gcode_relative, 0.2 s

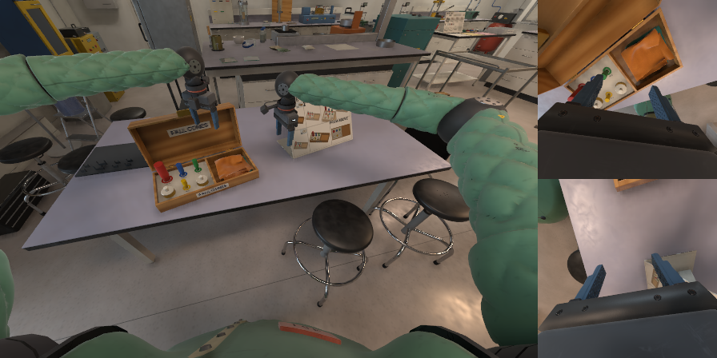R 801 -64 192, 0 0 -100, 89 45 0, 81. L 802 249 257, 2 0 -100, -36 -93 -1, 81. Base. Head 0 46. Camera 145 2 622, 69 0 -72, 0 -100 0

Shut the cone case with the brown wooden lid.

T2 G91 G1 X8.0 Y13.7 Z13.6 A-0.3 B-1.6 C7.3 S80.6
